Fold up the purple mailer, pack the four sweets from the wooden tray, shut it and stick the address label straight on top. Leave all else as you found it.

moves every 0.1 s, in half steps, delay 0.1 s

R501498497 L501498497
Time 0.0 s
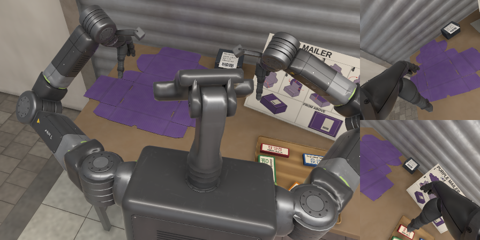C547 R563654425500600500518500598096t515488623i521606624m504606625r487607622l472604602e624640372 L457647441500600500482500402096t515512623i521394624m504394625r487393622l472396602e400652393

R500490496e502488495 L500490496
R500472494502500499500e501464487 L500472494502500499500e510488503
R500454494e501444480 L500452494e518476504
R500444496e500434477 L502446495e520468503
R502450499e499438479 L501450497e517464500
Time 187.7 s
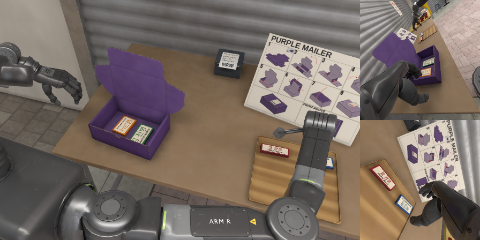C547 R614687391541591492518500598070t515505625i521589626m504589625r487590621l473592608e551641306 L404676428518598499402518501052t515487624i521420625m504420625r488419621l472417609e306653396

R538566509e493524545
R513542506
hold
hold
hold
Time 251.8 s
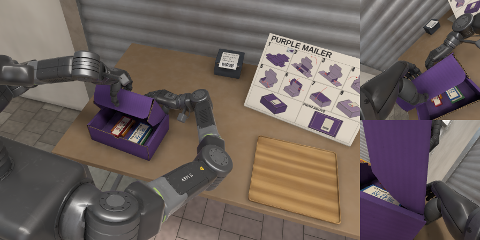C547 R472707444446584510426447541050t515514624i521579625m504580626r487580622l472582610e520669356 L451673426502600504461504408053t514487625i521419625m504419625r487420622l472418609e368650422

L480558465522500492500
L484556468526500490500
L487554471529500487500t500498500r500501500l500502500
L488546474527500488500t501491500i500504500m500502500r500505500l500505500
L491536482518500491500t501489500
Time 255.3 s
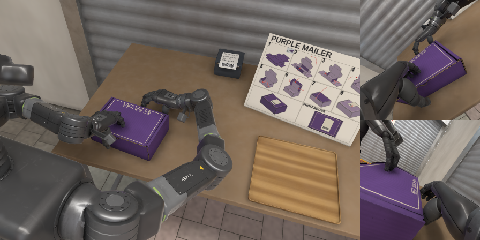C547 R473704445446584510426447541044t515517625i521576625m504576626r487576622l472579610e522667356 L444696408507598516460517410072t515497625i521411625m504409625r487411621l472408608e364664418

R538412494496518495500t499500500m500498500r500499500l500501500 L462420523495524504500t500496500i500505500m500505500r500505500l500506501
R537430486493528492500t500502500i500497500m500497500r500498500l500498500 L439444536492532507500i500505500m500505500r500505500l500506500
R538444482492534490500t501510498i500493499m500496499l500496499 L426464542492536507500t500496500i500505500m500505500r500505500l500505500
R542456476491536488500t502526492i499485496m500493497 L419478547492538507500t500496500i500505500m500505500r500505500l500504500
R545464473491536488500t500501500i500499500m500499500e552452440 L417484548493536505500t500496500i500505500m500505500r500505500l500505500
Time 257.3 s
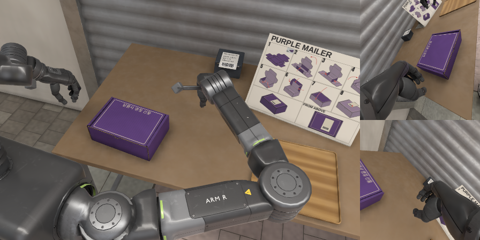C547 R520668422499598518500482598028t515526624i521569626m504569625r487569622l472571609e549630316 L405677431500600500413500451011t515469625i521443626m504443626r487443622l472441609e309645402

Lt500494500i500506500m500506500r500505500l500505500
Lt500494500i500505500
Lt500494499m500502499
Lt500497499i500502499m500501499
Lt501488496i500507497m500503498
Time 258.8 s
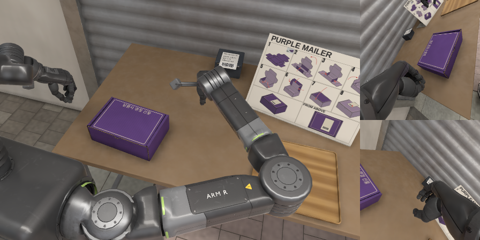C547 R517667428500598518496482598028t515526624i521569626m504569625r487569622l472571609e554630329 L402677431501600501415501447000t514458623i522449625m504450624r487449622l472447609e309645397

B530474564
Lm500501500 B529475563
B526478557
B520483544
B512489528
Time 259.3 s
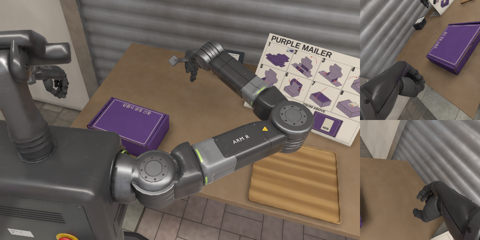C547 R508668460495599517475483595028t515526624i521569626m504569625r487569622l472571609e563630368 L395677437500600500429500430000t514458623i522449625m504451625r487449622l472447609e309645383

hold
hold
hold
hold
hold
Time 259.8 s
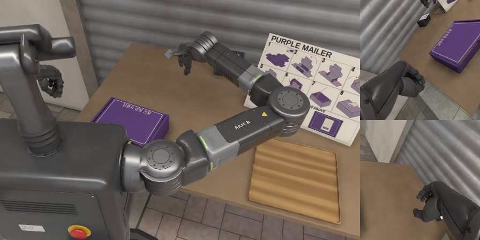C547 R505667462495598517472482594028t515526624i521569626m504569625r487569622l472571609e564630371 L392677437500600500431500428000t514458623i522449625m504451625r487449622l472447609e309645381

L503500501
Li500503500
hold
hold
hold
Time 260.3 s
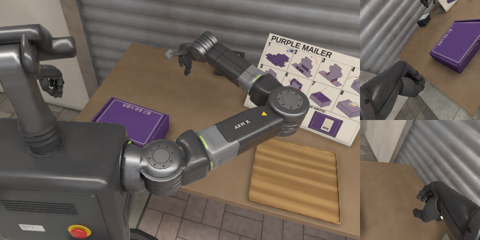C547 R505668463495598517472483594028t515526624i521569626m504569625r487569622l472571609e564630371 L393677437500600500431500428000t514458623i522449626m504451625r487449622l472447609e309645381

hold
R525510514509506501500 Li499502499
R549520529519512499500
R562526535528516500500
R559524532532518501500
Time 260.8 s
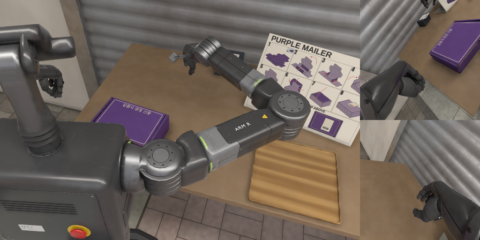C547 R512671468497596527478473594028t515526624i521569626m504569625r487569622l472571609e565633368 L393677437500600500431500428000t514458623i521449626m504451625r487449622l472447609e309645381

R554522529534520500500
R552522530534520500500
R550522531534520500500
R552526530532520499500
R552524530532520499500
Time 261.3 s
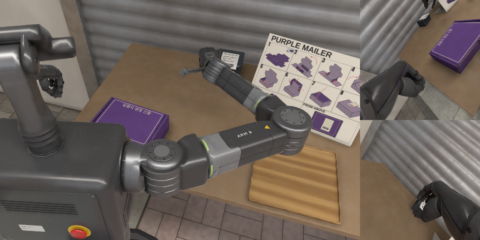C547 R526677477503585553493448585028t515526624i521569626m504569625r487569622l472571609e567642364 L393677437500600500431500428000t514458623i521449626m504451625r487449622l472447609e309645381

R552524532534520500500
R552524532534520500500
R550526532534520500500e488552507
R550526532534520500500
R549528533534520500500
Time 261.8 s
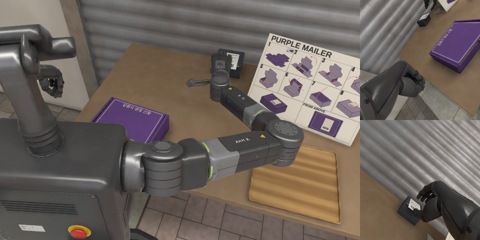C547 R539683486513567573506426567028t515526624i521569626m504569625r487569622l472571609e564654365 L393677437500600500431500428000t514458623i521449626m504451625r487449622l472447609e309645381

R546534532533520498500
R537544531533520498500
R527564533523514500500
R519576534e454550538
R511556524504502499500 Lt501497500i499503499
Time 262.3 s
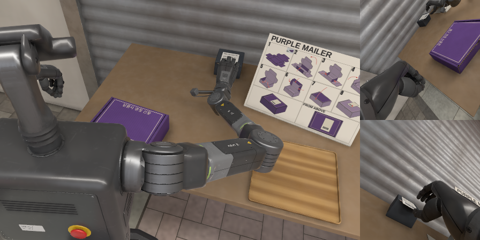C547 R548696495523551583514414549028t515526624i521569626m504569625r487569622l472571609e555670371 L393677437500600500431500428000t514458623i521449626m504451625r487449622l472447609e309645381

hold
R499500498
Lt501498499i500503499
hold
R503498509t500501500i500498500m500499500r500496500l500496500
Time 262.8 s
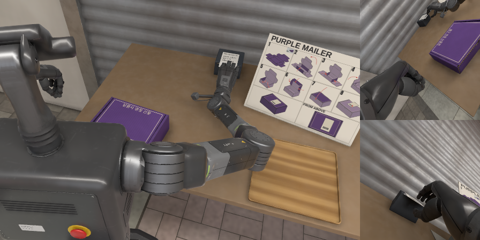C547 R549699496524550583513413548028t515526624i521569626m504569625r487569622l472571609e553671373 L393677437500600500431500428000t514458623i521449626m504451625r487449622l472447609e309645381

R509498529t500509498i500495499m500498500
R512496545t500503500i500497500r500498500l500498500
R514496550t500504499i500497499r500499500l500499500
R512496538t501513496i500492498m500496499
R507498519t500501500i500499500m500499500
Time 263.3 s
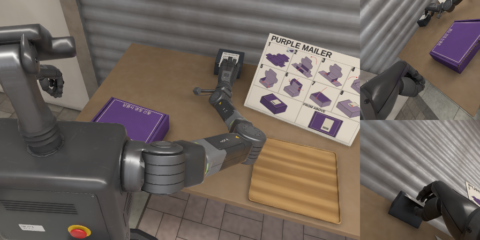C547 R551699506523550583513413548015t515534623i521562624m504566625r487565622l472567609e547672381 L393677437500600500431500428000t514458623i521449626m504451625r487449622l472447609e309645381

Rt501506498i500497499m500498499
Rt499492503i500504502m500500501
R499496498t499498502i500498501m500496501r500495500l500495500
hold
Rt500503501i500494500m500495500r500495500l500496500
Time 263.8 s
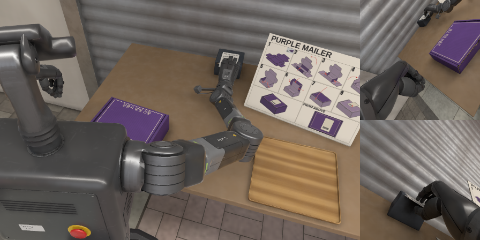C547 R552699507524550583513413548013t515533624i521560625m504562626r487561622l472563609e547672381 L393677437500600500431500428000t514458623i521449626m504451625r487449622l472447609e309645381

Rt500505500i500495500m500494500r500495500l500496500
Rt500505500i500494500m500494500r500495500l500496500
Rt500506500i500494500m500494500r500495500l500496500
Rt500505500i500499500m500499500r500495500l500496500
Rt501507497i500494497m500497498r500493500l500494500
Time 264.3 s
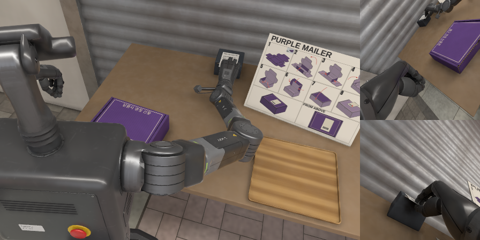C547 R552699507524550583513413548002t515538625i521555627m504556626r487554622l472558609e547672381 L393677437500600500431500428000t514458623i521449626m504451625r487449622l472447609e309645381

Rt503523490i499486494m500493496l500493500
Rt505535481i498478490m501488494r501494497
Rt505537478i498477489m501488494r502491496
hold
Rr502492496l500499500
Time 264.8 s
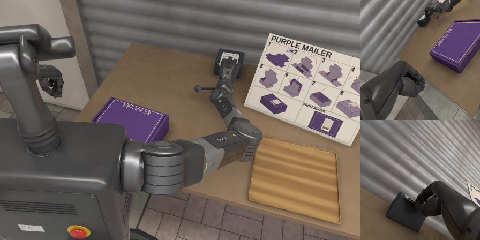C547 R552698507524549584513413547000t515543623i521553625m505554625r487552622l472551609e547672381 L393677437500600500431500428000t514458623i521449626m504451625r487449622l472447609e309645381

Rr502491496
hold
hold
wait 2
R500490500
R501460502
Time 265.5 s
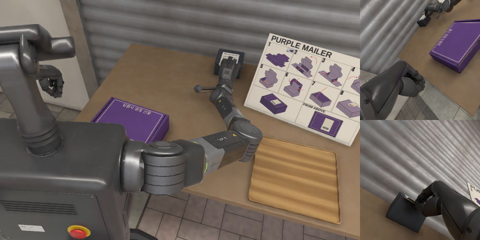C547 R552697507524549584512413547000t515543623i520553625m505554625r488552622l472550609e547672381 L393677437500600500431500428000t514458623i521449626m504451625r487449622l472447609e309645381

R503432507
R505416513t505533480r501492496e518462504
R504412518t505532481i499477488m500489494r500498499e513460512
R506414521e507462514
R483430506e510470505
